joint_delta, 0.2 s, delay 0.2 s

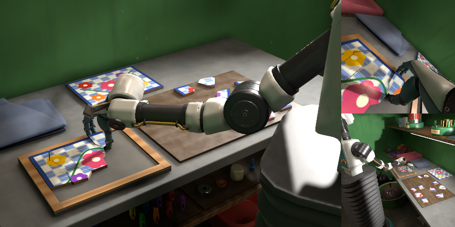R joints 37 -10 47 -35 -48 41, 655 -176 884, 9 -4 -99, 92 -38 10, 63, tips 14 7 125, 24 85 125, 6 83 125, -10 43 56, -22 42 51. Torso joints 454. Base. Camera -1 758 1599, 37 -79 -49, -91 -42 -1

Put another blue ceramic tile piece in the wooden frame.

R500500497498502502509t500495500i500505500m500504500r500500500l501499501 B500500500
